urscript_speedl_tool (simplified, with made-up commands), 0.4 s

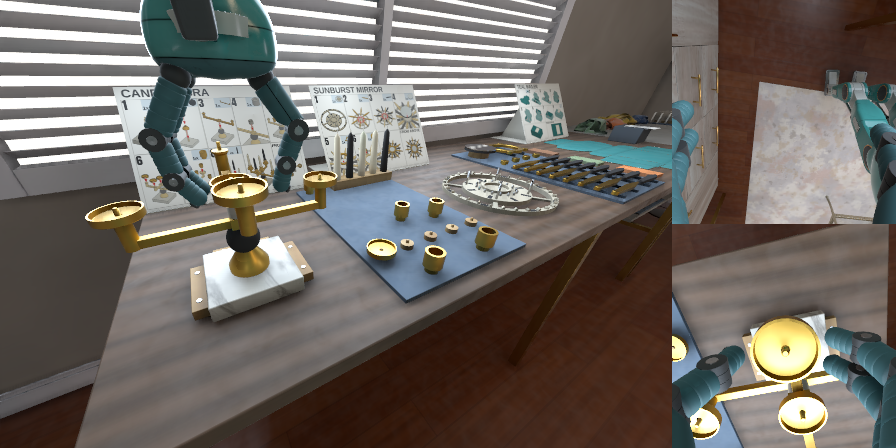R -92 84 228, -1 100 -2, -95 -1 -32, 59, tips 0 -38 145, 12 38 147, -12 38 147. L -452 -119 -257, 0 100 0, 83 0 56, 126, tips 0 75 145, 12 -74 147, -12 -74 147. Base. Head -34 30. Camera 277, 0 50 87, 100 0 0

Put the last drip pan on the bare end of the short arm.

right: speedl(in_tool([0.000, 0.000, -0.010, 0.00, 0.00, 0.00]), a=5)
right: rq_move(132)
right: set_thumb([0.000, 0.000, 0.000])
right: set_index([0.000, 0.000, 0.000])
right: set_middle([0.000, 0.000, 0.000])
left: speedl(in_tool([0.000, 0.000, 0.000, 0.00, 0.00, 0.00]), a=5)
left: rq_move(0)
left: set_thumb([0.000, 0.000, 0.000])
left: set_index([0.000, 0.000, 0.000])
left: set_middle([0.000, 0.000, 0.000])
set_base([0.000, 0.000, 0.000])
set_head([0.00, 0.00])
